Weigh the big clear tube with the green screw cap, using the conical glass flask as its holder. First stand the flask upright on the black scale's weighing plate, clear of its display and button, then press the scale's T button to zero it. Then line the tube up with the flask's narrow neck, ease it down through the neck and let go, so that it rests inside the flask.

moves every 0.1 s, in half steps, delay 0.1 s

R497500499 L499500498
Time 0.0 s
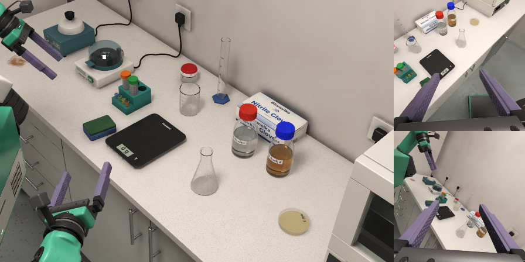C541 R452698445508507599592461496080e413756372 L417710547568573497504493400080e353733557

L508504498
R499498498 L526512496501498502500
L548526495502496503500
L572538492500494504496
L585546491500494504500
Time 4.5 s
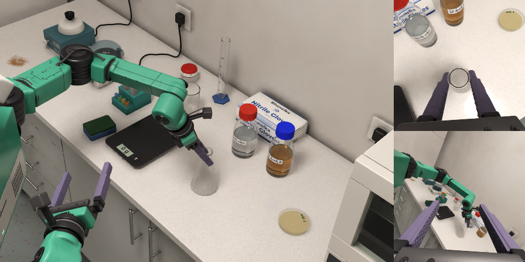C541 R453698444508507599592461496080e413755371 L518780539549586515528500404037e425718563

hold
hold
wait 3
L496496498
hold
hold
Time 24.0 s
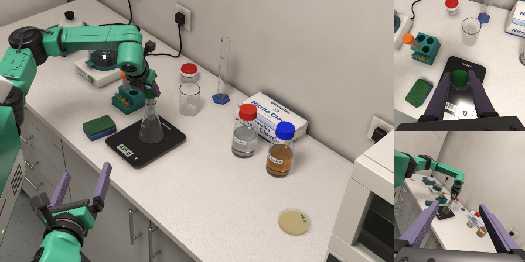C541 R452698444508507599592461496080e413755371 L474761590519585548593500463035e392712574

L497502499500500500521
hold
hold
L499498498
L497486495
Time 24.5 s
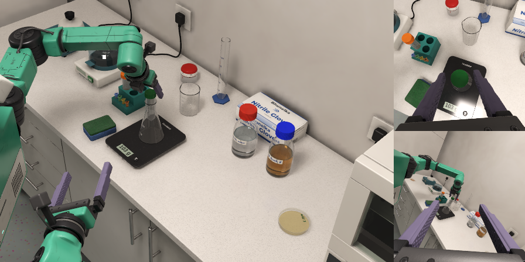C541 R453698445508507599592461496080e413755371 L474761590519585548593500463056e391712574

L495466491
L494444485502500499503
L492428479
L489420474500500500511
L487416470
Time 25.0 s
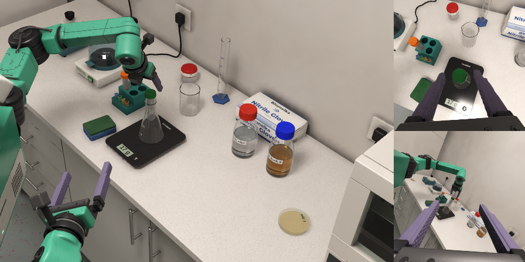C541 R452698445508507599592461496080e413755371 L473751587520585549593500463059e392712574

L486428473501500502503
L488448479
L493468488500498500500
L497486495
hold
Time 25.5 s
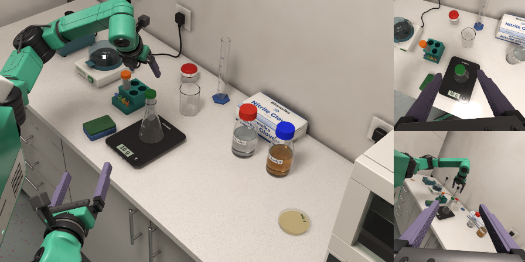C541 R452698444508507599592461496080e413755371 L471735581519585549593500464070e396711573

hold
hold
hold
hold
hold
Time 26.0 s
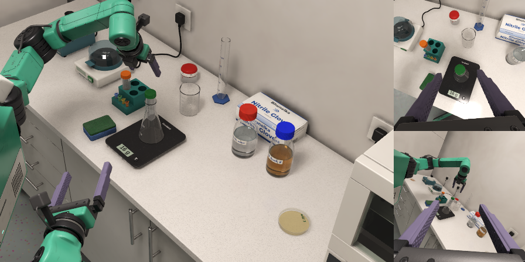C541 R452698445508507599592461496080e413755371 L471734581519585549593500464070e396711573

hold
hold
hold
hold
hold
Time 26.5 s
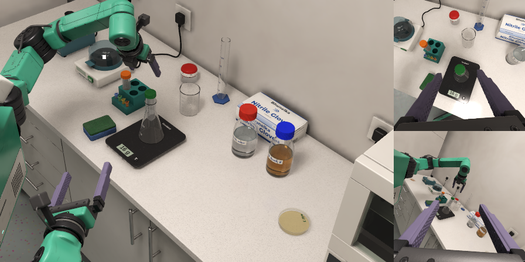C541 R452698444508507599592461496080e413755371 L471734581519585549593500464070e396711573

done
